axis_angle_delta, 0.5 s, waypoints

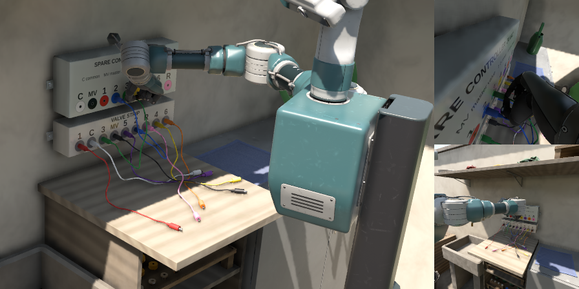R 657 -358 212, 45 -15 -88, -29 -96 1, 0, tips 17 38 106, 19 54 108, 6 44 65, -10 43 58, -21 41 53. Base. Camera -255 1250 864, 35 -86 -38, -91 -41 9

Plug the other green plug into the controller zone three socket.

position: 0.5 -0.1 0.1; rotation: 0.32 -0.63 0.71 0.4; gripper: 1.1; thumb: 0.0 -0.9 0.2; index: -0.1 1.1 0.0; middle: 0.0 -0.1 0.7; ring: 0.0 -0.2 0.5; little: 0.1 -0.2 0.6
base: 0.0 0.0 0.1
